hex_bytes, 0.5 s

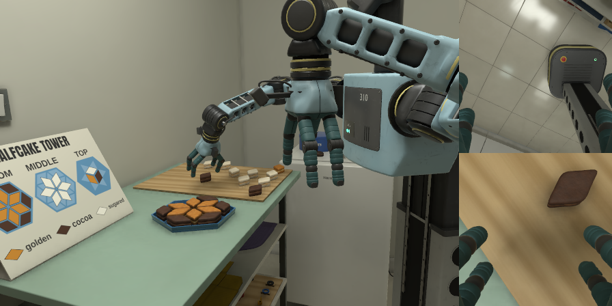R -107 335 1306, -25 88 41, 85 0 52, 82, tips 19 -49 131, 19 49 131, -19 49 131, -19 -49 131. L 120 148 566, 0 100 0, -12 0 99, 112, tips 19 66 131, 19 -66 131, -19 -66 131, -19 66 131. Base. Camera 419, -1 21 98, 100 4 0

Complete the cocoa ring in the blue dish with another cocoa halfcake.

A409809A2A398173F744A800800800800800800800800800800800800800800800800800800000800800800800800800800800800800800800800800800
